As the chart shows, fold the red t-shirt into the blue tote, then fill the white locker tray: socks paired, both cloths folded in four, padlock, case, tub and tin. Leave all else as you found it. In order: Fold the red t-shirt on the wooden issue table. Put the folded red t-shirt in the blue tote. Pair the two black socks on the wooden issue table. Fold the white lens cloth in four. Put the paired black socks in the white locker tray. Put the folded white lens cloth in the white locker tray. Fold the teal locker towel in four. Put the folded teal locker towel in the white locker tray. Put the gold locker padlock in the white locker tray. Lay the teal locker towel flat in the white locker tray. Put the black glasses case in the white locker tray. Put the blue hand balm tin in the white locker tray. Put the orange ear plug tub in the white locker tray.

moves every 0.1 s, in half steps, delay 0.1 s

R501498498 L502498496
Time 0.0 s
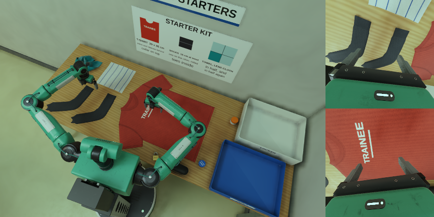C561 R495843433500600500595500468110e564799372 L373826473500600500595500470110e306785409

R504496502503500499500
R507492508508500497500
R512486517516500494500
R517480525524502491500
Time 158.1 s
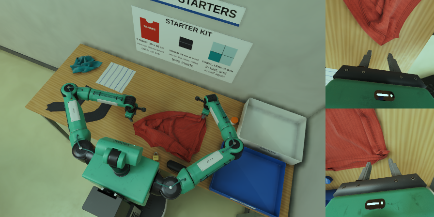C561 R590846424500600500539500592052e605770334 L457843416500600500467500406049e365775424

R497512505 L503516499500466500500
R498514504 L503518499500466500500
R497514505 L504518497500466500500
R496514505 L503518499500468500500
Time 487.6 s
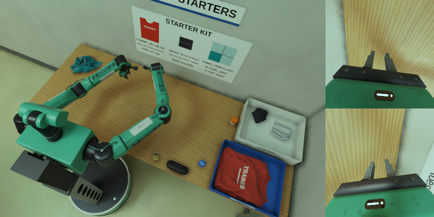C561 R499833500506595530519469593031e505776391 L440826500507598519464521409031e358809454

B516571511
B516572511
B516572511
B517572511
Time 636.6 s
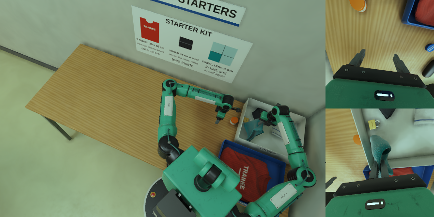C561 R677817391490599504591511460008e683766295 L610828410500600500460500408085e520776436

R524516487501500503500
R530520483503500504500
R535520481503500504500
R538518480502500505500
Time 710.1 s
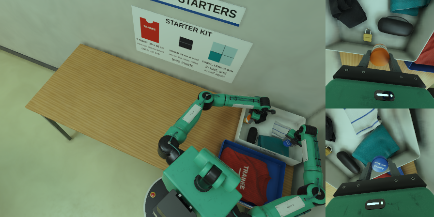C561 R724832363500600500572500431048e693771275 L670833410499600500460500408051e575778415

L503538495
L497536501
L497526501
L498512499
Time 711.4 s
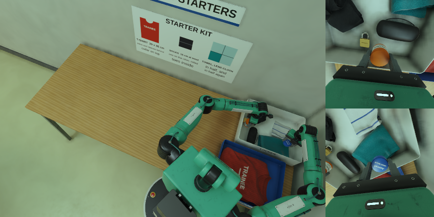C561 R724832363500600500572500431048e693771275 L671848409500600500460500408051e577785412

L498554499
L498546499
L498534499
L498524499
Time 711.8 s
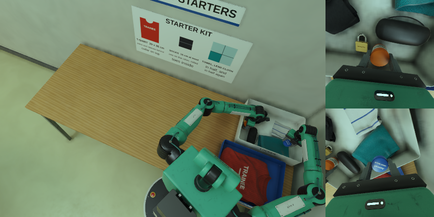C561 R724832363500600500572500431048e693771275 L671859409500600500460500408051e578790410

L496518498
L496512500
L497506501
L498502499
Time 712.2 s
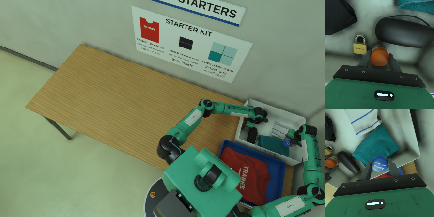C561 R724832363500600500572500431048e693771275 L671862409500600500460500408051e578793410

hold
hold
L496498500500500500516
hold
hold
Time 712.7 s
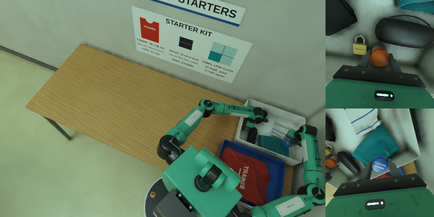C561 R724832363500600500572500431048e693771275 L671863409500600500460500408051e578793409

L498498499
hold
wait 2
L498490499
L498482499
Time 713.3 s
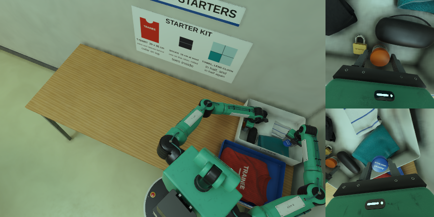C561 R724832363500600500572500431048e693771275 L671863409500600500460500408067e578793409

L496470498
L496464498
L496458500
R494498499500502500500 L496454500
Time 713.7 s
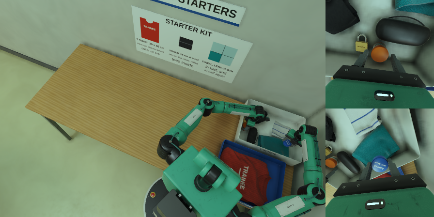C561 R724832363500600500572500431048e693771275 L671857409500600500460500408067e578791410

R487498500500506500500 L494444499e499472506
R478498501500508500500 L492436498e498464508
R471496502500512500500 L487428500
R465496504500514500500 L479428501500498500503
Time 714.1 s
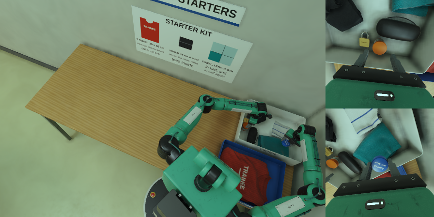C561 R721832363500600500569500428048e693771275 L670845409500600500460500408067e577785413

R458498509500520500500 L465442504500496500500
R451500515500524500500 L452458504500492500505
R447500519500528500500 L439472507500490500500
R444500520500532500500 L431480505500490500503
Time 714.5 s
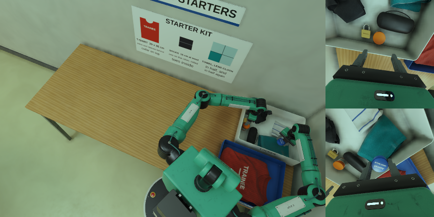C561 R713832366500600500558500418048e693771275 L663834410500600501464501407072e571780418

R444500520499532502500 L429484506499488502500
R446502521501532503500e491500524 L429484505497488501503e442494530
R446502521502532501500 L429484505498488499500
R446500521500532500500 L429484505500488500503
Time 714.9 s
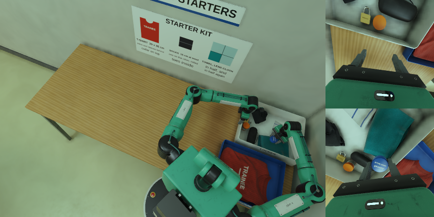C561 R702833371500600500537500407048e692771278 L649831411500600500472500404078e558779426

R443500522500532500500 L429484505499488502500
R446502521499532502500 L429484505499488502500
R447502519499532502500 L429484506500488500500
R447502519500532500500 L429484505500488500505
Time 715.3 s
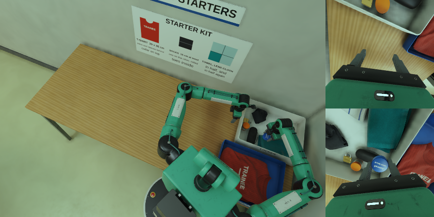C561 R691834375500600500514500401048e690771282 L634828413500600500481500402081e544778431

R444502520502532501500e486500529 L429484505499488502500e468502507
R446502521502532501500 L429484505499488502503e439492512
R447502519500532500500 L430484503500488500500e438484511
R448504518499530502500 L430482503500488500503e434490509
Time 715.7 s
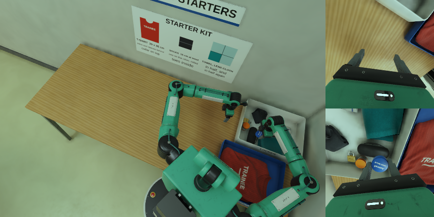C561 R680835380500600500491500400048e688771287 L620825414500600500489500401089e530777434

R452510517499526502500 L431486501500488500500e443498504
R459514516502522501500 L432486499500486500503
R460522515500518500500 L432490495499486502500
R464524512500516500500 L433490493499486502503
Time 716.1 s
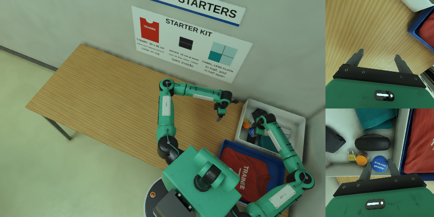C561 R670838384500600500473500404048e685773293 L605823415501600500499500400095e516775436

R464526512500514500500 L435490494500486500500
R466524511502514501500 L437492493500486500500
R474518508502512501500 L451492492500488500500
R483512503500508500500e490504517 L468494494499492502500
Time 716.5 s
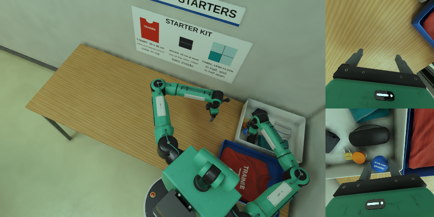C561 R663843387500600500463500407048e682776297 L592821414501600500509500400098e502775435

R493506501 L485496495e492496498
R498500499
hold
L499500497
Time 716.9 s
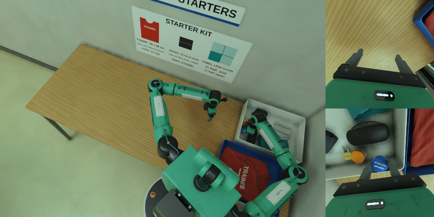C561 R662844388500600500460500408048e681776299 L589821414500600500511500401098e498774434

hold
hold
R502498496
R503498495
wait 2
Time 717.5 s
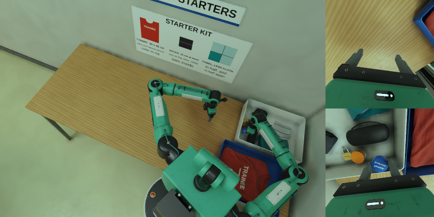C561 R662844388500600500461500408048e682776298 L589821414500600500511500401098e498774434

hold
R500504496
R502512492
R503524488
R503534488
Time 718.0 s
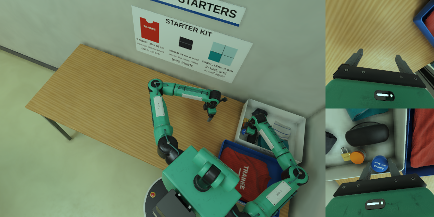C561 R662846387500600500461500408048e682777298 L589821414500600500511500401098e498774434

R503542488
R502544492
R501544494
R499542497
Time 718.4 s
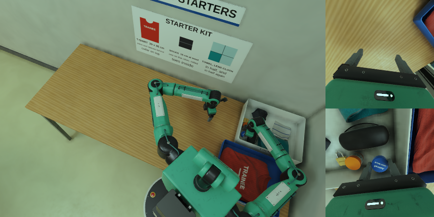C561 R663854386500600500461500408048e682781297 L589821414500600500511500401098e498774434

R499538497
R499534497
R502528496
R501520498
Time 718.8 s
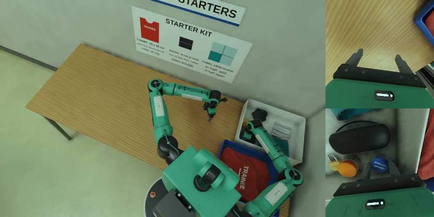C561 R663863386500600500461500408048e681787297 L589821414500600500511500401098e498774434

R499516497e494508504
R499514497e494502508
R499510497e496504505
R499506497
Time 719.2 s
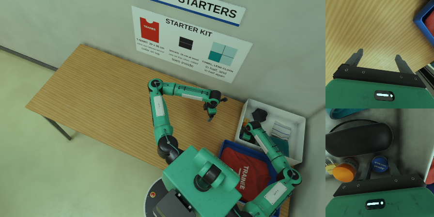C561 R663867386500600500461500408048e680788298 L589821414500600500511500401098e498774434

hold
hold
hold
R499498497500500500512
hold
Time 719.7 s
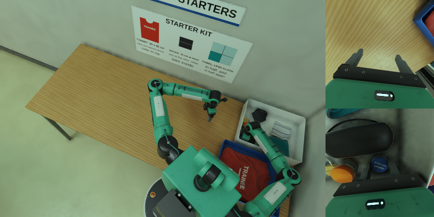C561 R663868386500600500461500408048e680789298 L589821414500600500511500401098e498774434

hold
hold
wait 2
R499492497
R499484497
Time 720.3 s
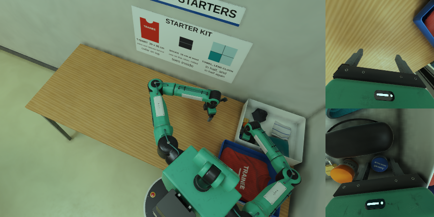C561 R663868386500600500461500408060e680789298 L589821414500600500511500401098e498774434

R501474498
R501468498
R502462496
R500460496
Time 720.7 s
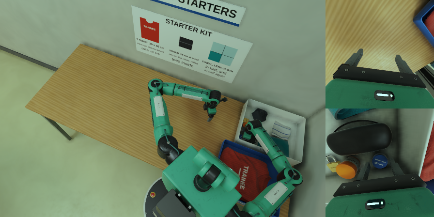C561 R663863386500600500461500408060e681787297 L589821414500600500511500401098e498774434

R500452496
R502444496e504468502
R502436496
R502432496
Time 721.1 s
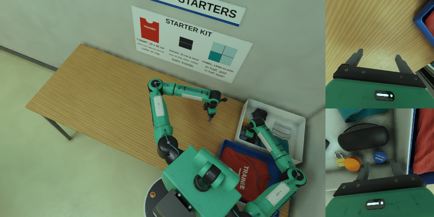C561 R663853385500600500460500408060e682782297 L589821414500600500511500401098e498774434

R503432495
R505434494501496498507
R511442490504486497500
R516448485504478497507
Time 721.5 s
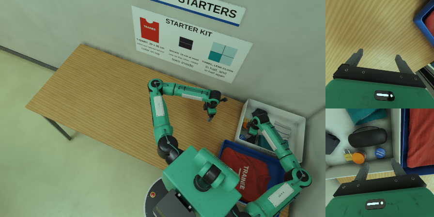C561 R664839385501600501463501407067e684774295 L589821414500600500511500401098e498774434

R522454481506474496500e514470475
R522456481506470496508e514472475
R525458481505468494500
R524456482505468494507
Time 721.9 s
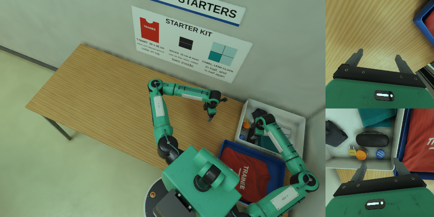C561 R668830382503600505482505402082e687768290 L589821414500600500511500401098e498774434

R525458481507468494500
R525458481506470496508
R523458480504470495500
R521460483504470495503
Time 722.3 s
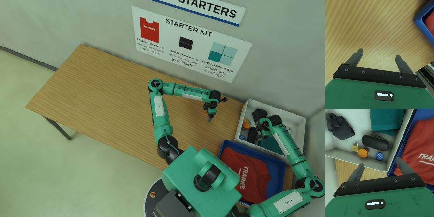C561 R673821378505599510505509401097e690765283 L589821414500600500511500401098e498774434

R516468485504476495500
R512478488504486497500
R505488494501492498500
hold
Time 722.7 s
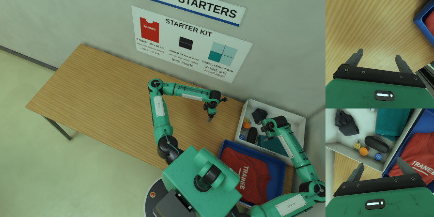C561 R676816376506599513520512403100e692762278 L589821414500600500511500401098e498774434

R499498497500500500500
hold
hold
hold
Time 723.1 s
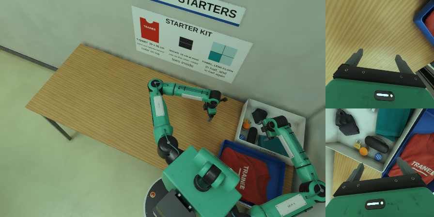C561 R676815376506599513521511403100e692762278 L589821414500600500511500401098e498774434

hold
hold
hold
hold
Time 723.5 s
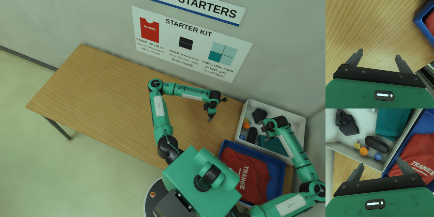C561 R676815376506599513520511403100e692762278 L589821414500600500511500401098e498774434

done
